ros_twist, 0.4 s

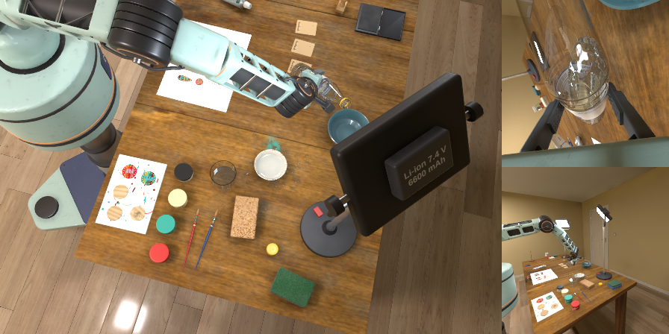R 649 -379 982, 62 30 -72, -61 -39 -69, 59. Camera 192 -790 1980, 16 27 -95, 86 -50 0

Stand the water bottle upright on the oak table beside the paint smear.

twist: {linear: {x: -0.058, y: -0.012, z: 0.014}, angular: {x: -0.15, y: -0.02, z: -0.50}}
gripper: {position: 0.053}
